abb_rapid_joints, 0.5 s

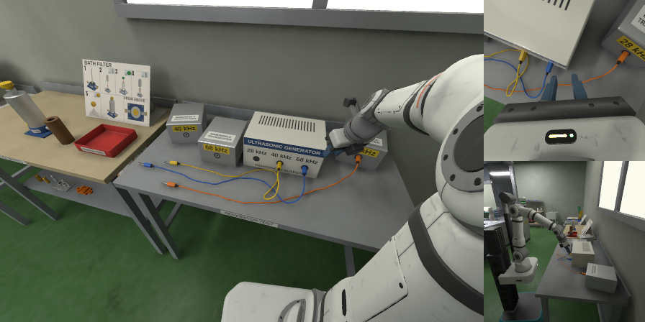R joints 17 -1 119 20 43 -47, 508 -80 166, 40 12 -91, 31 -95 1, 28. Torso joints 390. Base. Camera 6 159 576, 72 8 -69, 11 -99 0
MoveAbsJ [16.6,-0.9,119.1,19.7,42.7,-47.4], vmax, fine, tool0;
g_MoveTo 28.4;
Set_torso [389.7];
Set_base [0.0,0.0,0.0];

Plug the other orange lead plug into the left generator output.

MoveAbsJ [2.0,-10.3,122.9,21.6,51.8,-57.1], vmax, fine, tool0;
g_MoveTo 28.8;
Set_base [-0.1,0.0,0.0];
